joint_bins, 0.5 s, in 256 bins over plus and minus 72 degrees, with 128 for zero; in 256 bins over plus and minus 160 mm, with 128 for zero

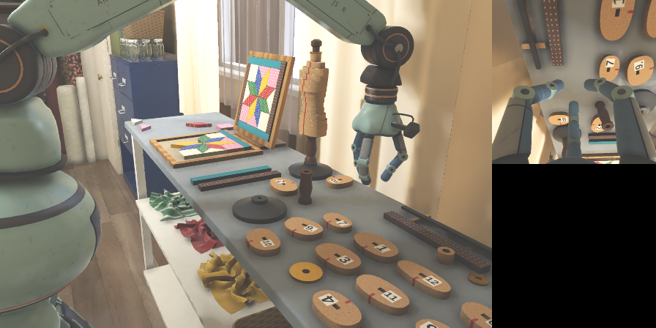R joints 16 50 66 3 58 -165, 596 -177 96, -1 1 -100, -84 54 1, 37, tips 0 -26 146, 24 13 146, -24 13 146. Torso joints 286. Base. Camera 29 -767 394, 41 85 -33, 90 -43 -1

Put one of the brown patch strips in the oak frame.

131 149 98 129 137 122 68 128 128 128 128 128 128 128 128 128 128 128 128 128
